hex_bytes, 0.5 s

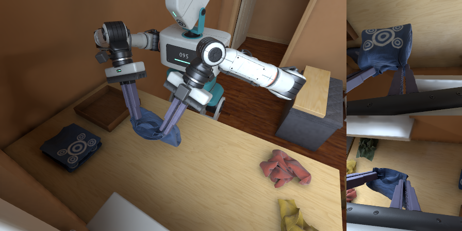R -126 425 423, 18 87 -46, -86 36 35, 7. L -23 424 364, -45 85 -26, 77 23 -59, 7. Base. Camera 690, 0 71 70, 100 0 0

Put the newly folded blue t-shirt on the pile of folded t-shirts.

803809801800800800F767FE7F8805800800800F18800800621
